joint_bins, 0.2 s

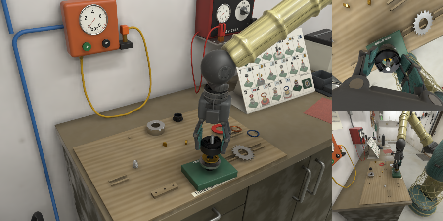R joints 148 35 30 124 -56 -56 121, 593 -195 127, -1 0 -100, -92 -39 1, 60. Torso joints 592. Camera 251 450 654, 53 -68 -51, -78 -62 1

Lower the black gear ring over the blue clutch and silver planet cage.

126 127 127 129 126 131 129 113 127
